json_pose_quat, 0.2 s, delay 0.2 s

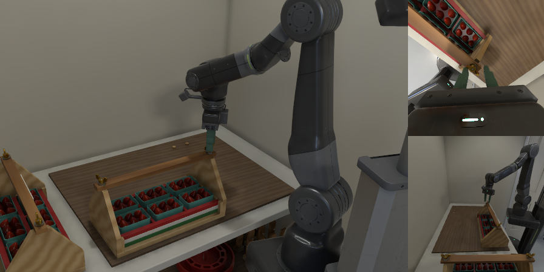R 426 158 218, 0 0 -100, 91 -42 0, 36. Base. Camera -677 552 834, 85 -29 -45, -29 -95 5
{"arm": {"position": [0.426, 0.158, 0.218], "rotation": [0.002, 0.842, 0.540, 0.001], "gripper": 0.036}, "base": [0.000, 0.000, 0.000]}

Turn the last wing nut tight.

{"arm": {"position": [0.420, 0.164, 0.210], "rotation": [0.000, 0.839, 0.544, 0.001]}}
